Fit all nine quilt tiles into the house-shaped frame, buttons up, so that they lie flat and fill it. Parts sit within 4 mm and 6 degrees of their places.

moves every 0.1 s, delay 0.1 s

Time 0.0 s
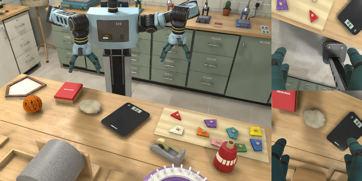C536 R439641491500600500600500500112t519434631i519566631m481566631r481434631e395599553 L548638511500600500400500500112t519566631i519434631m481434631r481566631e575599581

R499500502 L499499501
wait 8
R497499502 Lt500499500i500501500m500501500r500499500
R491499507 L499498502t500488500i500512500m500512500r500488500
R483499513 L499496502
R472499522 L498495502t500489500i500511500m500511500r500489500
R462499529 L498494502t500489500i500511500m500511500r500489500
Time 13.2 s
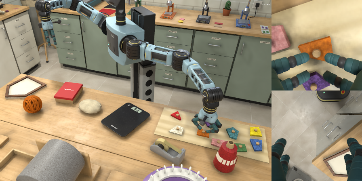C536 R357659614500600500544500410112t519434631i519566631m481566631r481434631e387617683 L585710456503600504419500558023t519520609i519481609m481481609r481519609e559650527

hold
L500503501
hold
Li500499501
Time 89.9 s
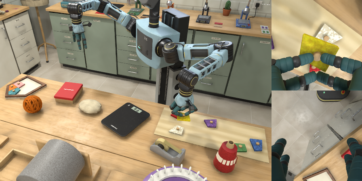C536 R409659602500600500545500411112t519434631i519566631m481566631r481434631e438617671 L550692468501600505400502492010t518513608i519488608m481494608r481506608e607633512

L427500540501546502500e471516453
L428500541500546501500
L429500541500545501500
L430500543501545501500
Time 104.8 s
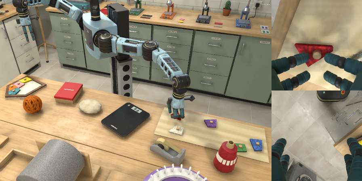C536 R315659632500600500544500410112t519434631i519566631m481566631r481434631e345617702 L550710482494600499518500402023t518519609i519481609m481481609r481520609e520648551

hold
Lt500501501
Li500499501
Li500498501
hold
Lt500496501i500504501m500504501r500495500
hold
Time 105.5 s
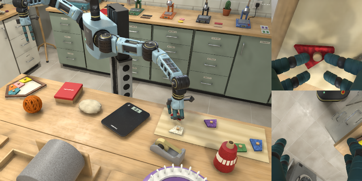C536 R315659633500600500544500410112t519434631i519566631m481566631r481434631e345617702 L550711482495600499518500402021t518519608i519481608m481482609r481519609e520648551

Lt500496501m500505500r500495500
Lt500495501i500504501m500505500r500495500
Li500504501m500505500r500495500
Lt500501500i500504500m500505500r500495500
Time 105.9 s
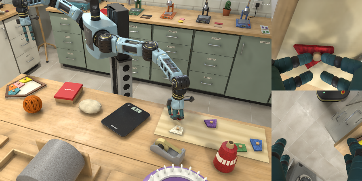C536 R315659633500600500544500410112t519434631i519566631m481566631r481434631e345617702 L550711482495600499518500402010t518513609i519487609m481487609r481513609e520648551

Li500499500m500505500r500495500
Lm500505500r500495500
Lm500505500r500495500
Li500500501m500500499r500500499
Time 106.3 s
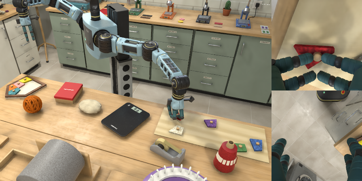C536 R315659633500600500544500410112t519434631i519566631m481566631r481434631e345617702 L550711482495600499518500402012t518514608i519487608m481493609r481507609e520648551

Lt500499500i500503500m500502498r500499498
Lt500498500i500504499m500502497r500498497
Lm500503498r500497498
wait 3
L500497500
L500490500
L496478499
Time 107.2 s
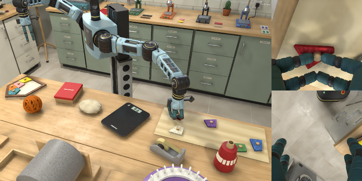C536 R315659632500600500544500410112t519434631i519566631m481566631r481434631e345617702 L550711482495600499518500402010t518514609i519488608m481494608r481507608e520648551

L489465497500499500500
L472462492500497500500t500497499r500497499
L450468486500495500500
L431479484500494500500e500489502
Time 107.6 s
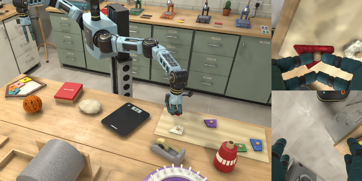C536 R315659633500600500544500410112t519434631i519566631m481566631r481434631e345617702 L542700479495600499520500402009t518513609i519488608m481494608r481506608e520642552

L419488486500493500500
L413493493500492501500
L412495499500492501500
L411496506500492502500e498494497
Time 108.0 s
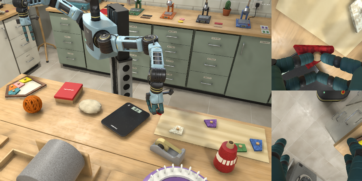C536 R315659632500600500544500410112t519434631i519566631m481566631r481434631e345617702 L515696475496600498529499404009t518513609i519488609m481494608r481506608e520638553

L412496512500492502500e497496494
L413496517500492502500e497496494
L414496521501492501500e495496489
L415496524501492501500e493496484
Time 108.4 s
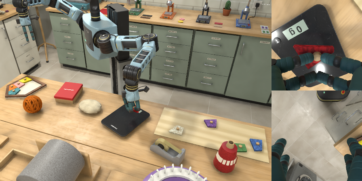C536 R315659632500600500544500410112t519434631i519566631m481566631r481434631e345617702 L486695479496600498538499407009t518513609i519488609m481494608r481506608e519636551

L416497527501492501500e491497480
L417497530500492502500e489498477
L418497533500492502500e486501472
L419497536500492502500
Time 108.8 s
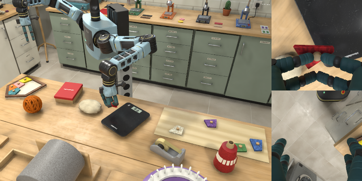C536 R315659632500600500544500410112t519434631i519566631m481566631r481434631e345617702 L458694488497600497546499411009t518513609i519488609m481494608r481506608e515635543

L420497538501492502500
L421497540501492501500
L422498541501492501500
L422499543500492501500
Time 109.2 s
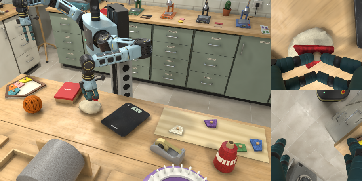C536 R315659632500600500544500410112t519434631i519566631m481566631r481434631e345617702 L432694501497600497554499416009t518513609i519488609m481494608r481506608e505636529

L422499543500492502500
L423499544500492502500
L423499544501492502500
L423499544501493502500
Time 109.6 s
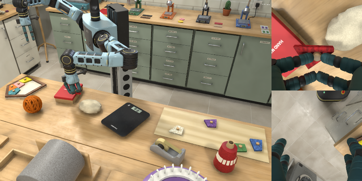C536 R315659632500600500544500410112t519434631i519566631m481566631r481434631e345617702 L406693515497600496562499421009t518513609i519488609m481494608r481506608e484645513

L422500543e406534477
L421501542500500501500e405528488
L419501541499505501500
L418502538499507501500
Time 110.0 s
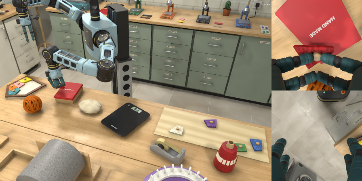C536 R315659632500600500544500410112t519434631i519566631m481566631r481434631e345617702 L380694528497600497563500423009t518513609i519488609m481494608r481506608e453656507

L417502534
L416503526500501502500
L415504516499495502500
L418506504499488502500
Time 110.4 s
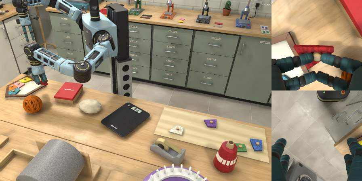C536 R315659633500600500544500410112t519434631i519566631m481566631r481434631e345617702 L352695537497600498561500421009t518513609i519488609m481494608r481506608e424658515

L425509492499482502500
L438513484499480502500
L455518481498482502500
L472520484498486502500
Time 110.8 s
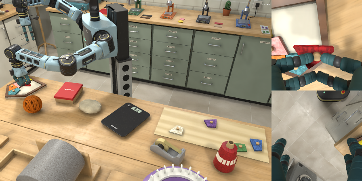C536 R315659633500600500544500410112t519434631i519566631m481566631r481434631e345617702 L329699534499600497576499435009t518513609i519488609m481494608r481506608e406656528

L486518489
L495513494499496502500
L499507497
hold
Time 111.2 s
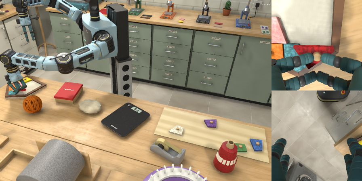C536 R315659633500600500544500410112t519434631i519566631m481566631r481434631e345617702 L325704531498600496581500441009t518513609i519488609m481494608r481506608e403657531

hold
hold
L501504499500502501500
L500508499500503501500
L500512499
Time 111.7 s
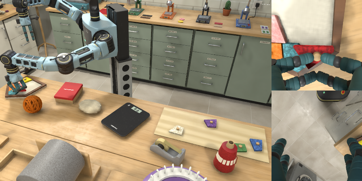C536 R315659633500600500544500410112t519434631i519566631m481566631r481434631e345617702 L325705531497600496580500440009t518513609i519488609m481494608r481506608e403658531

L501513499
L501510499
L501506499
L500503497
